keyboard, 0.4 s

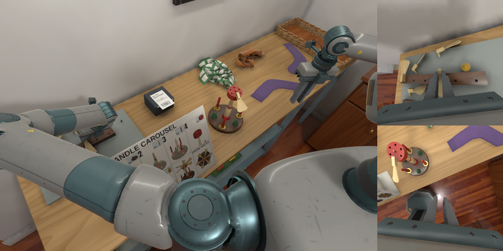R 488 589 593, 0 100 -1, 99 0 14, 19. L -389 827 511, -54 84 10, 66 35 66, 11. Base. Camera 885, 7 80 59, 100 -9 0

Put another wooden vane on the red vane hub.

L> d12 r29 s2 x11
